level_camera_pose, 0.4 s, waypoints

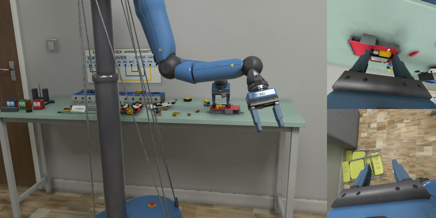R 340 316 975, 14 82 -55, -98 18 1, 60. L 308 396 1686, 10 86 50, -98 0 20, 65. Base. Camera 1270, -1 24 97, 100 3 0
R585579494514582445402518501060 L577599671510586550402500520065 B500500500

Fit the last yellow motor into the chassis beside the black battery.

L572595682491595529402496482078
